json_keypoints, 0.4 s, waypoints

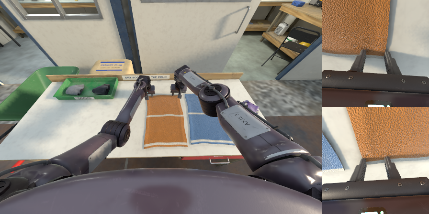R 713 -122 840, 28 6 -96, -2 100 5, 41. L 698 93 840, 27 -4 -96, -2 100 -5, 40. Base. Head 0 54. Camera 131 0 1485, 58 0 -82, 0 -100 0
{"right": {"points": [679.3, -128.5, 955.6, 713.2, -152.0, 838.9, 711.8, -91.6, 842.0]}, "left": {"points": [666.0, 98.5, 954.9, 697.8, 123.4, 837.9, 699.2, 63.0, 841.1]}, "base": [0.0, 0.0, 0.000], "head": [-0.001, 0.949]}

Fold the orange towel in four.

{"right": {"points": [679.9, -128.2, 952.8, 713.9, -151.7, 836.1, 712.5, -91.3, 839.2]}, "left": {"points": [667.0, 98.2, 950.1, 698.9, 123.1, 833.2, 700.3, 62.7, 836.3]}, "base": [0.0, 0.1, -0.001]}
